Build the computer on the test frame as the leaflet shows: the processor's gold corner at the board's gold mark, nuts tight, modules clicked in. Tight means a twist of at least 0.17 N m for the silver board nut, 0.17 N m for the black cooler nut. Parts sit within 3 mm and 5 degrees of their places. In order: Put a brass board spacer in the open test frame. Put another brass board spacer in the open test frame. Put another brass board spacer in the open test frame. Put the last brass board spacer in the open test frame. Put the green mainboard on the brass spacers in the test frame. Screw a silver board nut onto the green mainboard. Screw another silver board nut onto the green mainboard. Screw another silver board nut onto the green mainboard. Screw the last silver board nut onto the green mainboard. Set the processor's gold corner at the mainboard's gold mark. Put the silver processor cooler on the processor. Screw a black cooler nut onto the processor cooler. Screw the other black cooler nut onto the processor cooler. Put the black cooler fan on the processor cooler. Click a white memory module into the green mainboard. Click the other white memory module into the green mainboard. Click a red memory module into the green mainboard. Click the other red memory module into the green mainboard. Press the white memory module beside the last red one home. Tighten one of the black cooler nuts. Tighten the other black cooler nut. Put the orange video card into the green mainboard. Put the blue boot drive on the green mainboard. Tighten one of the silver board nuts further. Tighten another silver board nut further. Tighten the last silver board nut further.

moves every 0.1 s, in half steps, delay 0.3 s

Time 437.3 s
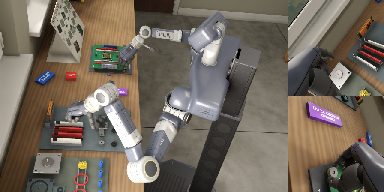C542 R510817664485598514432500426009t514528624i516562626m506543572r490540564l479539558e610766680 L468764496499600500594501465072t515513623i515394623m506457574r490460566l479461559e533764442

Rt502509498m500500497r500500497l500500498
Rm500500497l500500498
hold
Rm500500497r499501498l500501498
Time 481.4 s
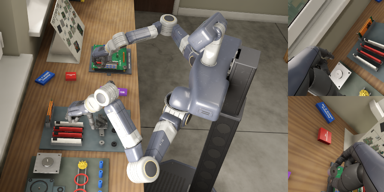C542 R473800645507598519405500530009t515529625i515563626m506544566r490542559l478541553e563746669 L468764496499600500594501465072t515513623i515394623m506457574r490460566l479461559e533764442

R478532551501522502500t501509498i501490497m500500498r499500499l500500499
R491540523501516502500t501510498i501489497r499501498
R499528506t501512497m500501498l500501498
Rt501508498i501493498r500501498
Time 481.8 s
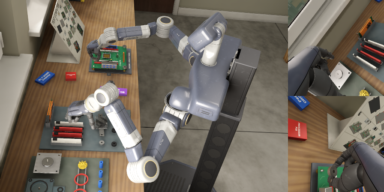C542 R466805661511598518414500551009t515529625i515562625m506544565r490542559l478541553e558748666 L468764496499600500594501465072t515513623i515394623m506457574r490460566l479461559e533764442

R503500498t501506498i501495498m501500500r501500500l501500500
Rm500499502r500499501l501499501
Rr500499502l501499502
Rm500500502
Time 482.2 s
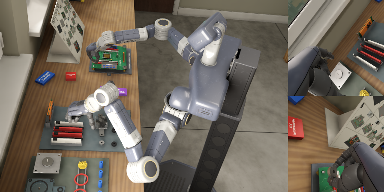C542 R466808662511598518416500554010t515529625i515563626m506545564r490543557l478542551e557750666 L468764495499600500594501465072t515513623i515394623m506457574r490460566l479461559e533764442

hold
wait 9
R501502502
R501506502
R501510502501500502500
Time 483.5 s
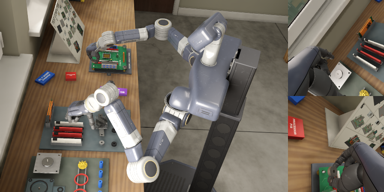C542 R466808662511598518416500553009t515529624i515563625m507544566r490542559l479541553e557750666 L468764496499600500594501465072t515513623i515394623m506457574r490460566l479461559e533764442

R501510502
R501510502
R500510500502500499500
R502510499
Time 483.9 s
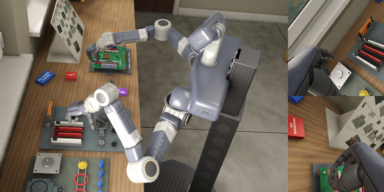C542 R465810662511598518415499553009t515529624i515563625m507544566r490542559l479541553e557751666 L468764496499600500594501465072t515513623i515394623m506457574r490460566l479461559e533764442

R503510501
R503510501
R503510501
R503510501
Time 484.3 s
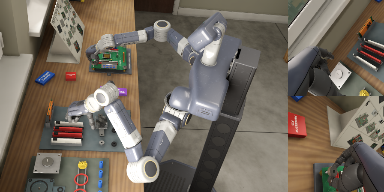C542 R465813662511597519415499553009t515529624i515563625m507544566r490542559l479541553e556753665 L468764495499600500594501465072t515513623i515394623m506457574r490460566l479461559e533764442

R503510501
hold
hold
hold
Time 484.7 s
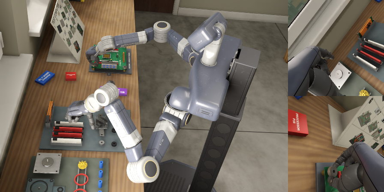C542 R465816662511598519415499553009t515529624i515563625m507544566r490542559l479541553e556754665 L468764496499600500594501465072t515513623i515394623m506457574r490460566l479461559e533764442

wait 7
R500498500498500501500t501504499i500495499r500500501
R498496501t500502500i500498500r500500501
R498498501498500501500t500499500i500501500r500500499
R499500496t500499500i500502500r500500499
R503500476t500499500i500503500e487494492
R507498464
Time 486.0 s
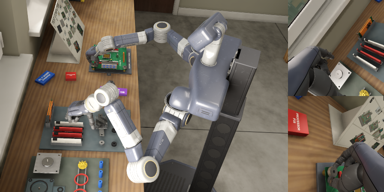C542 R465816662511598518415500553011t515528624i515563625m507544566r490542559l479541554e556755665 L468764496499600500594501465072t515513623i515394623m506457574r490460566l479461559e533764442

R527498501
R539498548
R515500565499502498500i500495499
R474500544i500491498e484504487
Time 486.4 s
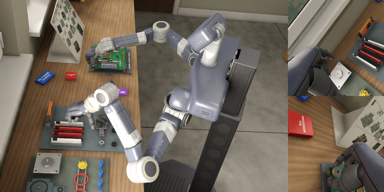C542 R466816657511598518415499553014t515527624i515568626m507545566r490542559l479541553e557754665 L468764495499600500594500465072t515513623i515394623m506457574r490460566l479461559e532764442

R450500493i500498499m500500502r500499502l500500501e450502461
R452502446i500501500r500500503l500499503e444502453
R493500435t505502500m500501503l500499504
R530498451t514509500m500500502r500500502
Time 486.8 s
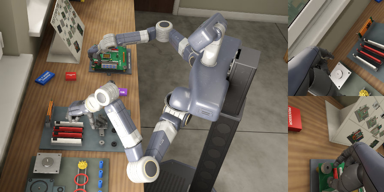C542 R465815667511598517416500554013t515527625i516565625m507545566r490542559l479541553e555754664 L469764496499600500594501465072t515513623i515394623m506457574r490460566l479461559e533764442

R554498512t506506499m500500502r500499503
R551498555t501501499m499500502r500499503l500500501e547498538
R516500567t499500500i499498500m499499504r500499503l500500501e517498515
R474500544t498499500i499492499e481504486
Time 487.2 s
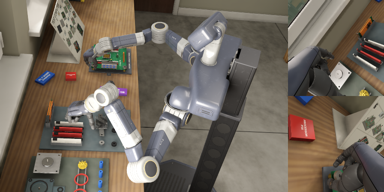C542 R465816657511598518415500553015t516526625i516567625m507545569r490542562l478540557e557754665 L468765495499600500594500465072t515513623i515394623m506457574r490460566l479461559e533764442

R450498490i499498500l501500501e454506463
R453498445e446504455
R490498435m500500501e479500480
R530498451t512509500e508496509
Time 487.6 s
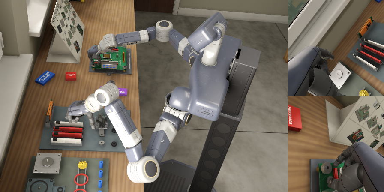C542 R464816667511598517416500554014t515526624i515567625m506543573r490540565l478540558e555754664 L469764496499600500594501465072t515513623i515394623m506457574r490460566l479461559e532764442

R555500511t505506500e539496534
R551500555t501502500l500499501e547498538
R516500567t499500500
R473500542i500493499
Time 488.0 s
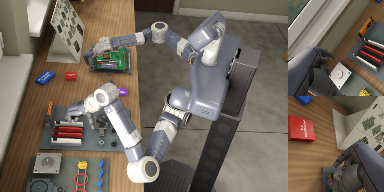C542 R465816657511598518415500553014t515526624i515568626m506543574r490540565l479540559e557753665 L468765495499600500594500465072t515513623i515394623m506457574r490460566l479461559e533764442

R448498491i500498499
R453500445
R492498433e477496480
R529496449t512509500i500501500e508486509
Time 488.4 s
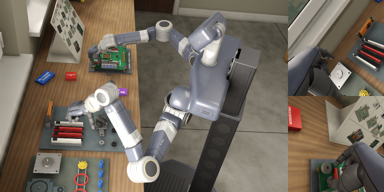C542 R464816667511598517416500554014t515527624i515567626m506543574r490540566l479539560e555754664 L469764496499600500594501465072t515513623i515394623m506457574r490460566l479461559e533764442

R554498512
R551500555t501501500
R514498568i499498500
R474500544i499492499
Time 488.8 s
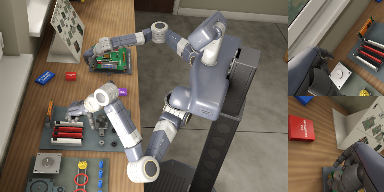C542 R465816657511598518415500553014t515526624i515567625m506543574r490540566l479539560e557753665 L468765495499600500594500465072t515513623i515394623m506457574r490460566l479461559e533764442

R450500490i500498500
R452500443r500500501e444500453
R492498433e477490480
R530496451t512509500
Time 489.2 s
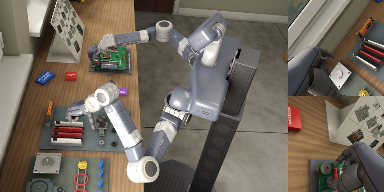C542 R465816667511598517416500554014t515526624i515567625m506543574r490540566l479539560e556755664 L469764496499600500594501465072t515513623i515394623m506457574r490460566l479461559e532764442

R554500512
R551498555t501502500
R515500565t499500500
R472502541i500493499
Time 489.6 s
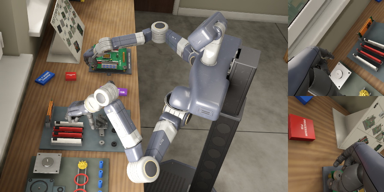C542 R465816657511598518415500553015t516526624i515568625m506543574r490540566l479539560e557753665 L468765495499600500594500465072t515513623i515394623m506457574r490460566l479461559e533764442

R449500488i500498500e450502461
R453498445e446496455
R491496436
R530494451t511510500
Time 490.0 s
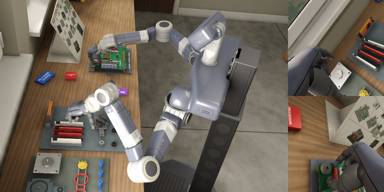C542 R465816667511598517416500554014t515526624i515568625m506543574r490540566l479539560e555754664 L469764496499600500594501465072t515513623i515394623m506457574r490460566l479461559e533764442

R554498512
R551500555t501502500e547494538
R515502565i499497499
R472500541t499499500i499493499
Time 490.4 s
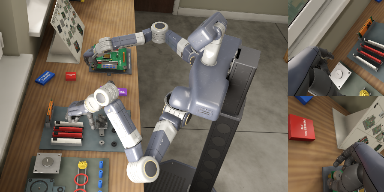C542 R465816657511598518415500553014t515526625i515567626m506543574r490540566l479539560e557754665 L468764495499600500594500465072t515513623i515394623m506457574r490460566l479461559e533764442

R450498490i500498500
R453500445
R492500433e477496480
R530496451t512509500e508486509
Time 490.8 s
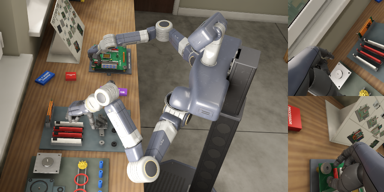C542 R464816667511598517416500554014t515527625i515567626m506543574r490540566l479539560e555754664 L469764496499600500594501465072t515513623i515394623m506457574r490460566l479461559e533764442

R554498512i499500499
R551500555t501502500
R516500567t499500500i499498499
R473500542i500493499
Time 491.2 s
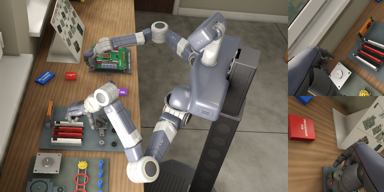C542 R465816657511598518415500553014t515526625i515567626m506543574r490540566l479539560e557753665 L468765495499600500594500465072t515513623i515394623m506457574r490460566l479461559e533764442

R450498490i500498500e450504461
R453500445e446502455
R490498435e477498480
R530496451t512509500e508494509
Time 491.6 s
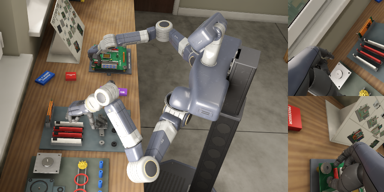C542 R465816667511598517416500554014t515527625i515568625m506543574r490540566l479539560e555754664 L469764496499600500594501465072t515513623i515394623m506457574r490460566l479461559e533763442

R554498512t505506499e539492534
R551500555t501502500e547498538
R516500567t499500500e520502515
R472500541i500493499
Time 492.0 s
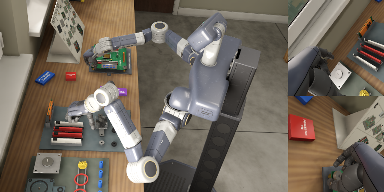C542 R465816657511598518415500553014t515526625i515568625m506543574r490540566l479539560e557753665 L468764495499600500594500465072t515513623i515394623m506457574r490460566l479461559e533764442

R450500490i500498500
R453500447
R489498459
R525496488t512509500
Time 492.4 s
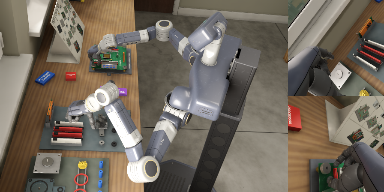C542 R465816667511598517416500554014t515527625i515567625m506543574r490540566l479539560e555754664 L469764496499600500594501465072t515513623i515394623m506457574r490460566l479461559e533764442

R528498510t508510499e522492519
R513498506
Rt500501500
hold
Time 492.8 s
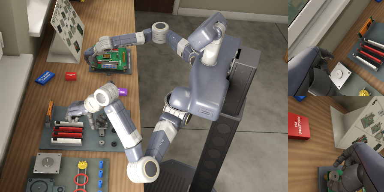C542 R464816662511598518415500553015t515525625i515567626m506543574r490540566l479539560e556754665 L468764495499600500594500465072t515513623i515394623m506457574r490460566l479461559e533764442

Rt498500500
hold
Rt499500500
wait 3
R502500496
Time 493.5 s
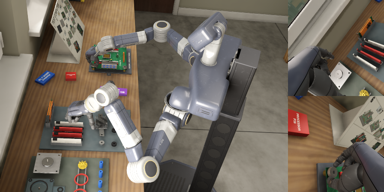C542 R465816662511598517416500554014t515527625i515567626m506543574r490540566l479539560e556753665 L468764496499600500594501465072t515513623i515394623m506457574r490460566l479461559e533764442

R503500476
R507500464
R526498502
R539498548e540496531
R515500565e520496515
R473500542i500492499
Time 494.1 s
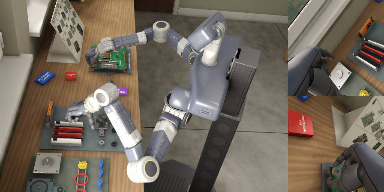C542 R466816657511598518415500553014t515527625i515569626m506543574r490540566l479539560e557753665 L468764495499600500594500465072t515513623i515394623m506457574r490460566l479461559e533764442

R450498493i500498500
R452500446
R491498436i500501500
R530496451t512509500e508490509
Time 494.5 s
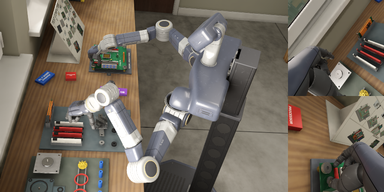C542 R465816667511598517416500554013t515527625i515567626m506543574r490540566l479539560e555754664 L469764496499600500594501465072t515513623i515394623m506457574r490460566l479461559e532764442

R554498512e536488532
R551500555t501501500e547496538
R516500567
R473500542t499500500i499493499
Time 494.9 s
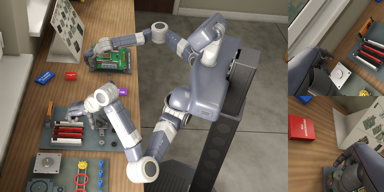C542 R465816657511598518415500553014t515526625i515567626m506543574r490540566l479539560e556753665 L468764495499600500594500465072t515513623i515394623m506457574r490460566l479461559e533764442

R450500490
R452500443i500499500
R490498435e477494480
R530496451t512509500
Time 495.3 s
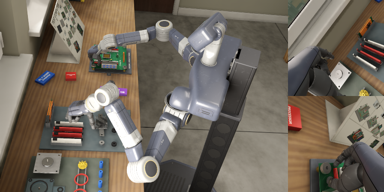C542 R465816667511598517416500554014t515527625i515568626m506543574r490540566l479539560e555754664 L469764496499600500594501465072t515513623i515394623m506457574r490460566l479461559e533764442

R554498512
R551498555t501501500
R516500567t499500500e520500515
R473502542i499493499e477502484
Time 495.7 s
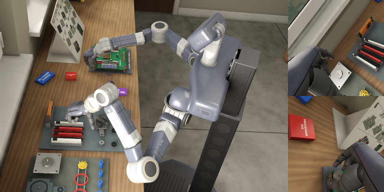C542 R465816657511598518415500553014t516526625i515568626m506543574r490540566l479539560e557753665 L468765495499600500594500465072t515513623i515394623m506457574r490460566l479461559e533764442

R450500490
R452500443i500499500
R490498435
R530496451t511509500
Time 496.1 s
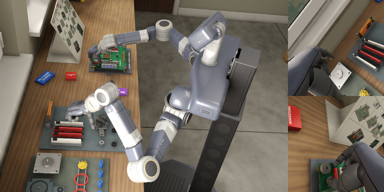C542 R465816667511598517416500554014t515527625i515567626m506543574r490540566l479539560e555753664 L469764496499600499594501465072t515513623i515394623m506457574r490460566l479461559e533763442

R554496512t505506499e537488533
R551498555t501501499
R516500567
R478502553t499499500i498492498
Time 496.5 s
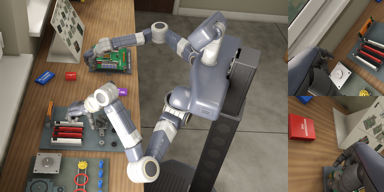C542 R465816657511598518415500553014t515526625i515567626m506543574r490540566l479539560e557753665 L468765495499600500594500465072t515513623i515394623m506457574r490460566l479461559e533764442

R451500492
R453498445e446502455
R490498435e473492477
R527496443t514504501
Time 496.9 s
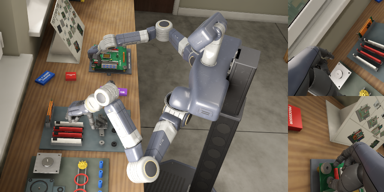C542 R465816667511598517416500554014t515526624i515567625m506543574r490540566l479539560e556754664 L469764496499600500594501465072t515513623i515394623m506457574r490460566l479461559e533764442

R549496498t516507500
R550498553t504502500
R517500568t499500500
R478502546i499493499e485504488
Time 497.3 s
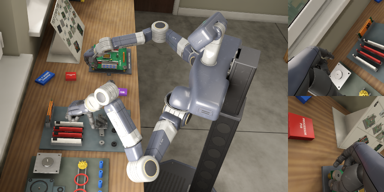C542 R465816657511598518415500553015t515525624i515567625m506543574r490540566l479539560e556753665 L468764495499600500594500465072t515513623i515394623m506457574r490460566l479461559e533764442

R450500490e453502462
R451498444i500499500e444502453
R492498433
R530496444t515505501
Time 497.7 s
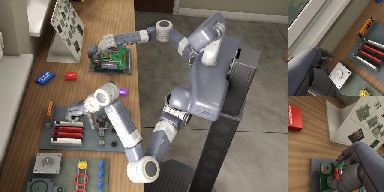C542 R465816667511598517416500554014t516526624i515567625m506543574r490540566l479539560e555753664 L469764496499600500594501465072t515513623i515394623m506457574r490460566l479461559e533764442

R550496500t516507500
R550498553t503502500e547494538
R517502568t499500500i499498500e520498515
R475502546t497499500i499493499e481506486
